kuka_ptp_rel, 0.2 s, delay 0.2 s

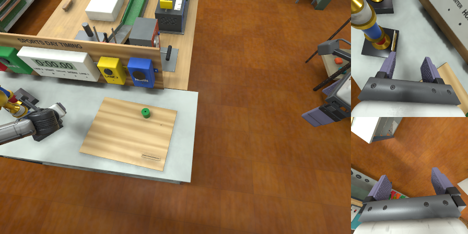R joints 95 67 -77 118 -81 100 3, 441 -329 1295, 6 6 -100, 75 -66 1, 94. L joints 81 77 -119 105 18 -59 -68, 473 569 1014, 53 53 -67, 71 -71 0, 60. Torso joints 500. Base. Camera 220 6 1627, 42 4 -91, 10 -99 0

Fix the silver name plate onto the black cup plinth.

END
